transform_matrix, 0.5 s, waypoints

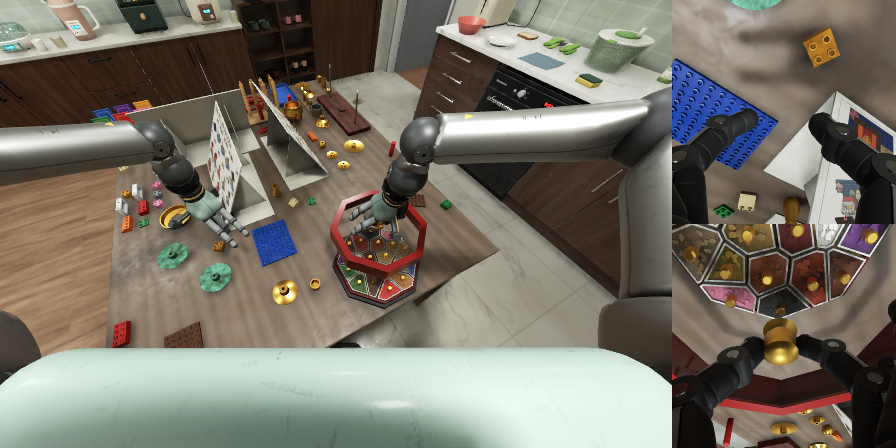R 499 -128 181, 20 4 -98, -13 99 2, 19, tips 0 -22 144, 23 78 145, 0 15 146, -23 79 145. L 519 368 129, -1 -3 -100, 55 83 -3, 36, tips 0 27 145, 23 -103 129, 0 -26 147, -23 -102 129. Base. Head 0 56. Camera 127 1 719, 56 0 -83, 0 -100 0
right matrix: -0.970 -0.133 0.201 0.499 -0.127 0.991 0.045 -0.128 -0.206 0.018 -0.978 0.181; gripper: 0.019; thumb: 0.000 -0.022 0.144; index: 0.023 0.078 0.145; middle: 0.000 0.015 0.146; ring: -0.023 0.079 0.145
left matrix: -0.834 0.552 -0.014 0.519 0.552 0.833 -0.028 0.368 -0.004 -0.031 -1.000 0.129; gripper: 0.036; thumb: 0.000 0.027 0.145; index: 0.023 -0.103 0.129; middle: 0.000 -0.026 0.147; ring: -0.023 -0.102 0.129
base: 0.000 0.000 0.000
head: -0.002 0.972

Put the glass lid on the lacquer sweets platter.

right matrix: -0.972 -0.134 0.195 0.443 -0.128 0.991 0.044 -0.138 -0.199 0.018 -0.980 0.133; gripper: 0.004; thumb: 0.000 0.004 0.133; index: 0.023 0.079 0.145; middle: 0.000 -0.021 0.124
left matrix: -0.834 0.552 -0.013 0.518 0.552 0.833 -0.028 0.368 -0.005 -0.030 -1.000 0.129; gripper: 0.037; thumb: 0.000 0.028 0.145; index: 0.023 -0.102 0.129; middle: 0.000 -0.027 0.147; ring: -0.023 -0.102 0.130
head: 0.001 0.970
